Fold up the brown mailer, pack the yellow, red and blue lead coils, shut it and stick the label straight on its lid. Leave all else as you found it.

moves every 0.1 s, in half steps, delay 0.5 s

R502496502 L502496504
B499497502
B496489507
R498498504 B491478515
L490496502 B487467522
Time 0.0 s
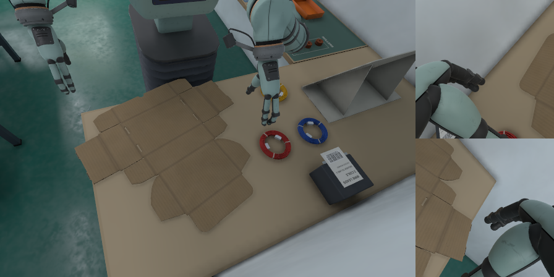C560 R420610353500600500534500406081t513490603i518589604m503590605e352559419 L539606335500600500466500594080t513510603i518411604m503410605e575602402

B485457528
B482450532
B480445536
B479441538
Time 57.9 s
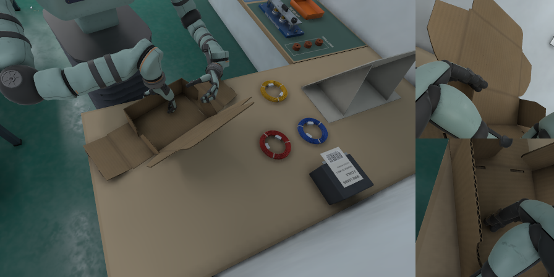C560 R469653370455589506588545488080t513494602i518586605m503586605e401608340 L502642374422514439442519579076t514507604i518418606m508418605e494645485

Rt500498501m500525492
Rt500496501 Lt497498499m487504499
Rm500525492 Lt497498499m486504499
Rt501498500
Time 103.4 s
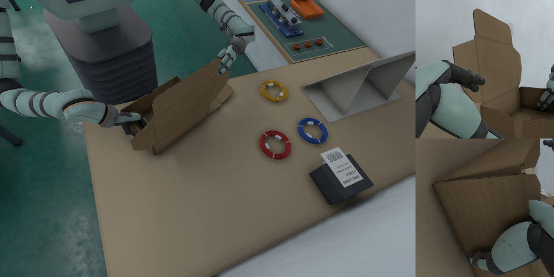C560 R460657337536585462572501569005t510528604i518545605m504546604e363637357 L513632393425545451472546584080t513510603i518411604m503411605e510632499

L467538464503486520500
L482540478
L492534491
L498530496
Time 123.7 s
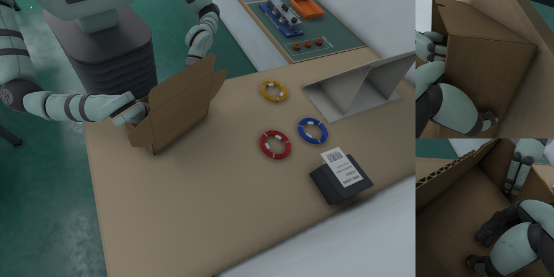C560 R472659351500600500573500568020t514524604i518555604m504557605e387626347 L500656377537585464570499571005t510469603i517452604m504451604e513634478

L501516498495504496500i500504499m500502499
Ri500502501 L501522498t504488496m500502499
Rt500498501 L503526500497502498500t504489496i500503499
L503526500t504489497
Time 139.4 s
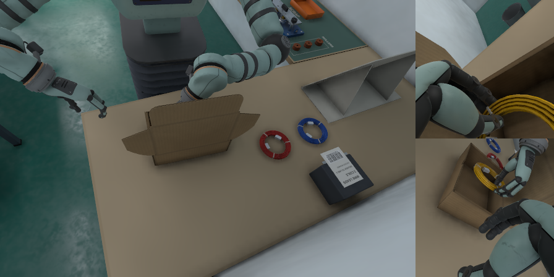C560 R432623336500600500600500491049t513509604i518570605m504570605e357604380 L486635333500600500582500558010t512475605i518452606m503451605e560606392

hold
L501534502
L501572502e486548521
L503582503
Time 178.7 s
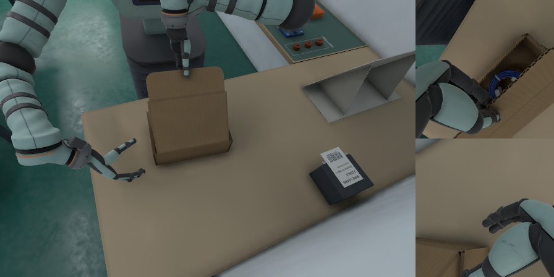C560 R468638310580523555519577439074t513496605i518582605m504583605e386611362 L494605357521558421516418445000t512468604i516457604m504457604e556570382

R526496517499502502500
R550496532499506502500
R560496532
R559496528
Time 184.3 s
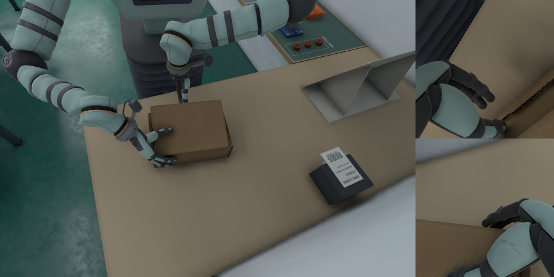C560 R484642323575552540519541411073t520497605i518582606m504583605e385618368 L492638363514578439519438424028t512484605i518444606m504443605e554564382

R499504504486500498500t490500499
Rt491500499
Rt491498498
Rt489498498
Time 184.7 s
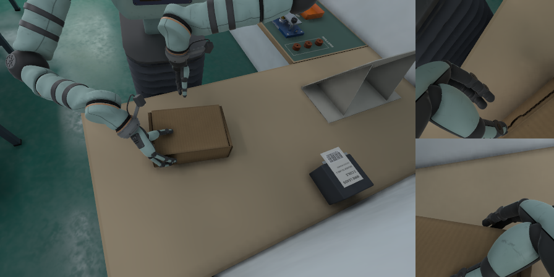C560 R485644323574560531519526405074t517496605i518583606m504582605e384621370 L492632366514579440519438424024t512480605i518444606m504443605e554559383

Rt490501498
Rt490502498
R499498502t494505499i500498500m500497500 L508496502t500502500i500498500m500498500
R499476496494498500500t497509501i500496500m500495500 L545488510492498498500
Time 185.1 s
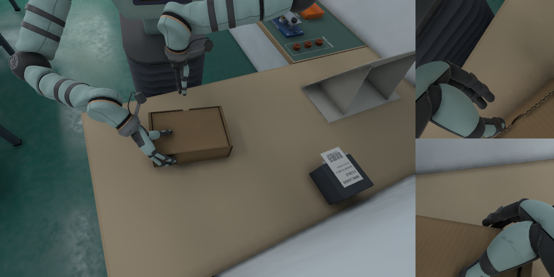C560 R484644323575560528520520404076t515494605i518583606m504582605e384623372 L491632366514579440519438424022t513478604i518444606m504443605e554559383

R499454489489492501500t499510501i500496500 L583484516486496496500
R494452492479478503500t502508501i500496500m500495500 L601486510485496496500e586492552
R488462499466466503500t501506501i500496500m500495500 L606490499483496493500e586500558
R481470501458460503500t500505500i500496500m500495500 L602496484483494493500
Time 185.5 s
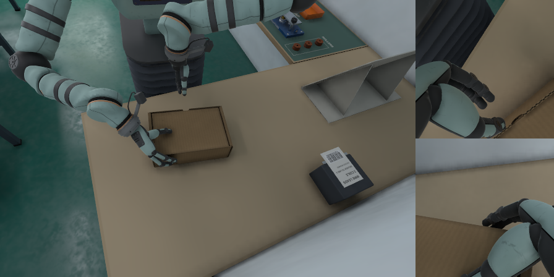C560 R485644324575560528520521404076t514493603i518582606m504582605e384623372 L492632366514579440519438424022t513478604i518443606m504443605e555559383

R479476503458460503500t500505500i500496500m500495500 L597502470483494493500
R479478503458460503500i500496500m500495500 L597502464483494493500
R481480503457458505500t500504500i500496500m500495500e490490497 L597502464483494493500
R481478503459458506500t500504500i500496500m500495500e494496498 L597504464483496493500
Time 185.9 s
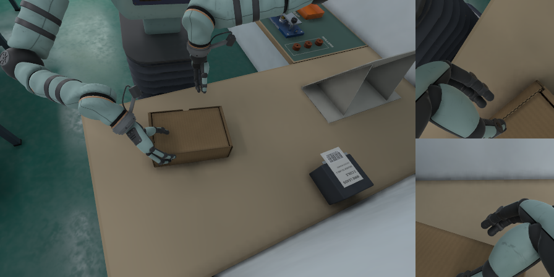C560 R483636322569566529534505406060t513504604i518577606m504576605e381616368 L512629367518571432519429432026t513480604i518442606m504441605e573557394

R480478505460458504500t500504500i500496500m499495500 L597504462483496493500
R480478505458458503500t500504500i500496500m499495500 L595504463483494493500
R478480505457458505500t500504500i500496500m500495500 L594504465483494493500
R478480505457458505500t500504500i500495500m500495500 L595504463483494493500
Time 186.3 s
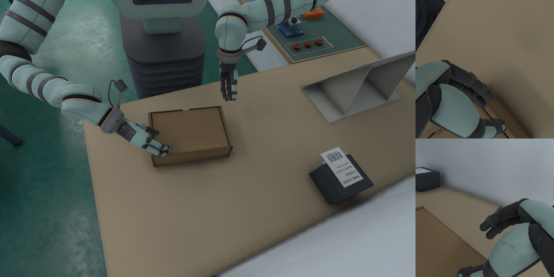C560 R478631322558578525561479424050t513509604i518572606m504570605e377612368 L534630359523561424519421442026t513480604i518442606m504441605e587559407

R480480505457458505500t500504500i500495500m500495500 L595504461483496493500
R480480505457460505500t500504500i500495500m500495500 L595504463483496493500
R480482505462462504500t500504500i500494500m500495500 L597504464483494495500
R486488505477476502500t500504500i500494500m500495500 L597508464485494496500
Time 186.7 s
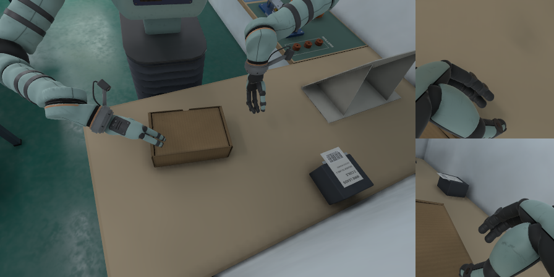C560 R473628322548586516582462457040t513513604i518568606m503564605e376611368 L556631350529550418517414453026t513480604i518442606m504441605e594562419

Rt500504500i500494500m500495500 L592516464487496494500
Rt500504500i500494500m500495500 L582524470489498495500
Rt500504500i500494500m500495500 L573534476
Rt500504500i500494500m500494500 L568542479
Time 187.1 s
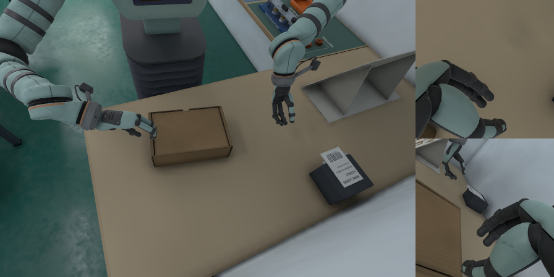C560 R468624322543590502590457497030t513518604i518562606m503558605e376611367 L578632342534539414515408464026t513480604i518442606m504441605e598565427

Rt500505500i500494500m500494500 L561542481
Rt500505500i500493500m500494500 L536524489
Rt500505500i500493500m500494500
Rt500505500i500493500m500495500
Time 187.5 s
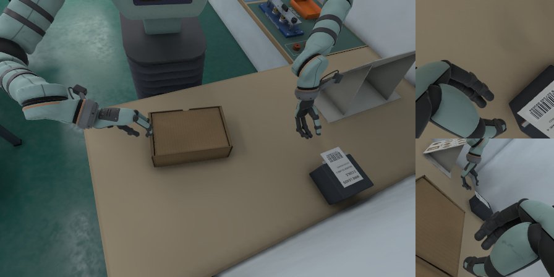C560 R468624322543591500590457501019t513522605i518554606m503552606e376611367 L597638335536532412513405471026t513480604i518442606m504441605e599569428

Rt500505500i500495499
Rt500505500
Rt500505500
R500498500t500506500 L498498499
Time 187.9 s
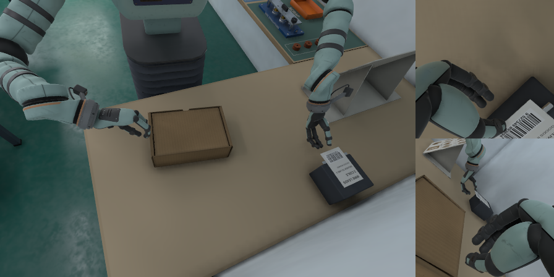C560 R468624322542591500591458501006t513527605i518547606m503545606e376611367 L606644332536532412513405471026t513480604i518442606m504441605e598573426

Rt500504499i500499500m500499499 L496498499
Rt500505498
Rt501503499i500499500
Rt501505498i500498499
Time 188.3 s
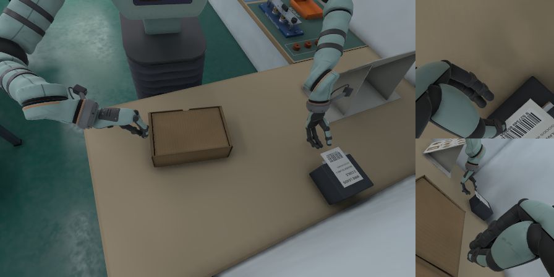C560 R468624322542591500591458501000t513531605i518540605m503542606e376611367 L605644332536531412512405471026t513480604i518442606m504441605e598573426

Rm500499500
L503496497t500495500i500506500m500504500
L510496486e493500481
L514496479498502499500t500495500i500506500m500504500
L512498476t500496500i500507500m500505500
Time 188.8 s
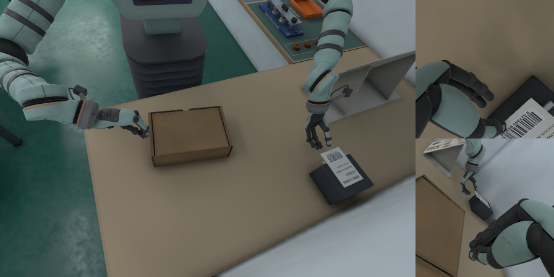C560 R468624322542591500591458501000t512533605i518541605m503541605e376611367 L605644332536531412513405471026t513480604i518442606m504441605e598573426

L510498480t500496500i500506500
Rt501504499 L504496485t500496500i500507499m500505500
L502496492t500496500i500507499m500505500
Ri500501500 Lt500496500i500506500m500505500
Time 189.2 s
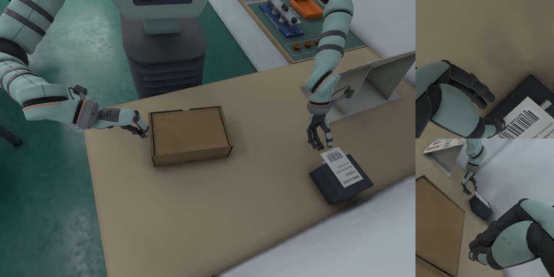C560 R468624322542591500591458501000t512533605i518540605m503541605e376610367 L607644329536531412513405471018t513476604i518446606m504444605e597573423

Lt500495500m500505500
Lt500501500m500505500
Lt500501500m500505500
Lt500493498i500504499m500501499
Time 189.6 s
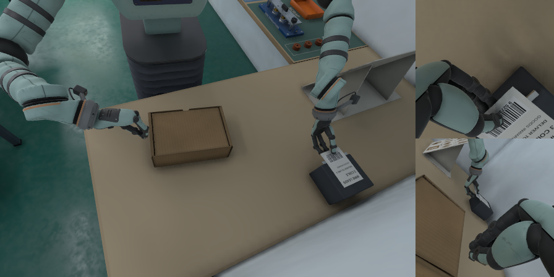C560 R468624322542591500591458501000t512533605i518540605m503541605e376611367 L609644325536531412512405472008t513472604i518454605m504449605e596575420

L497492505t502482494i499510496m500503498
L494484513t503473488i498516492m500505496
Rt500504499 L483476518t503474487i498518490
L466466518t503473487m501507496
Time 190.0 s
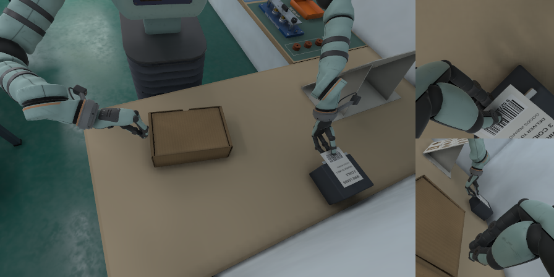C560 R468624322542591500591458501000t512533605i518540605m503540605e376611367 L609644325536531412512405472001t513470605i518458605m504455605e596575420

L453462512i498517491
L446460510t504475488
L442462509
L440466509
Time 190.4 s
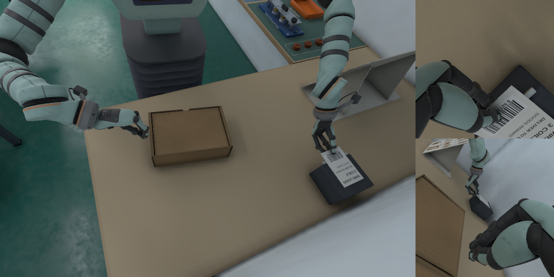C560 R468624322542591500591458501000t512533605i518540605m503540605e376611367 L608642326536531412512405472000t513467604i518460605m503457604e597573423

L430468513500502500500
L415472517500504500500
L402478518500506500500
L398486518501508502500e487492472
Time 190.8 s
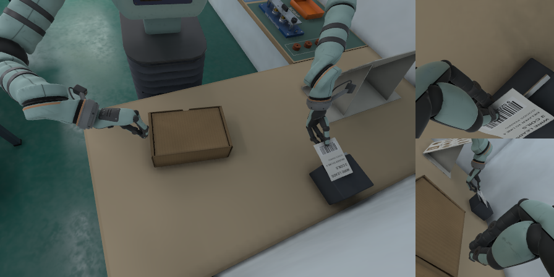C560 R468624322542591500591458501000t512533605i518540605m503540605e376611367 L597634329536531412512405472000t512466604i517460605m505457604e597568424

L396490518501508502500
L398490518500508500500
L400490519500508500500
L398488518500506500500
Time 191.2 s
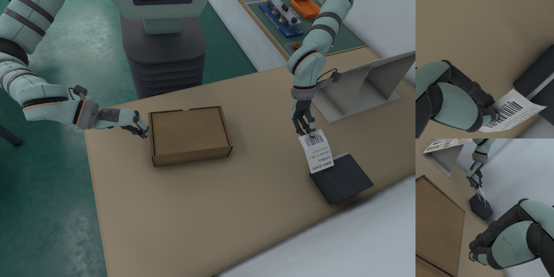C560 R468624322542591500591458501000t512533605i518540605m503540605e376611367 L581629331534531411511405472000t512466604i517460605m505457604e596566422

L397488520500506500500
L397490520500508500500
L398490518500508500500t505476488m499508496
L400490519500508500500
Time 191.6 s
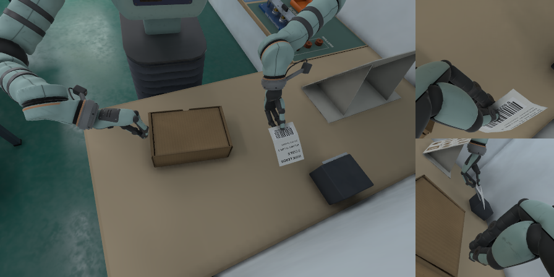C560 R468624322542591500591458501000t512533605i518540605m503540605e376611367 L558627335529531409510405471000t512466604i517460605m505457604e592565414

L399490521500508500500
L399492521499506502500
L402498519499506502500
L410504518
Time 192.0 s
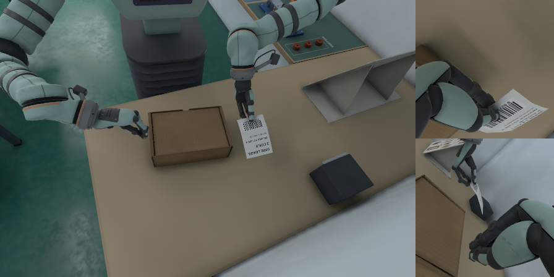C560 R468624322542591500591458501000t512533605i518540605m503540605e376611367 L535625339524531408508405470000t512466604i517460605m505457604e582565401

L417510517
L419516518
L438512515
L473504509
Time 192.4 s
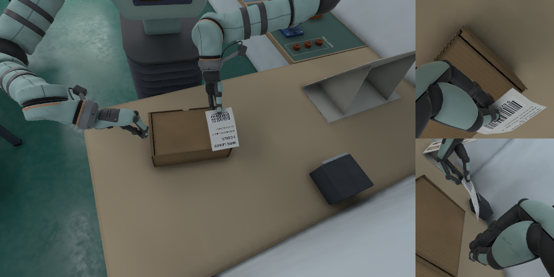C560 R468624322542591500591458501000t512533605i518540605m503541605e376611367 L512624343519530407507405470000t512466604i517460605m503458604e567565388

hold
hold
hold
hold
